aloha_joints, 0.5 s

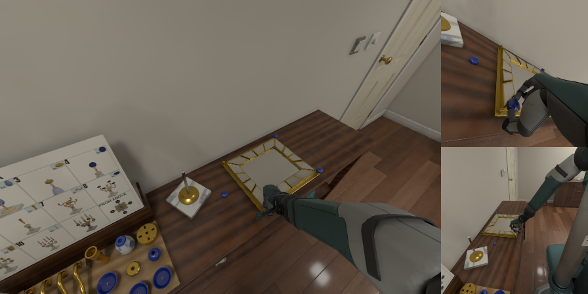R joints -57 19 129 -4 0, 304 413 867, 0 0 -100, 54 84 0, 14, tips 17 26 107, 18 66 108, 6 45 63. Torso joints 561. Base. Head 57 46. Camera -19 241 1514, 38 59 -72, 84 -54 0
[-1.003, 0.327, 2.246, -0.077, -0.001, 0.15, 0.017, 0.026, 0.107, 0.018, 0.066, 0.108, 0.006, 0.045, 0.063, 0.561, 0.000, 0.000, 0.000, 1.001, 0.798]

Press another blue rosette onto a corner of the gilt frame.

[-1.003, 0.327, 2.245, -0.076, 0.000, 0.00, 0.017, 0.032, 0.104, 0.019, 0.057, 0.104, 0.006, 0.045, 0.063, 0.561, -0.005, 0.000, -0.001, 0.999, 0.798]
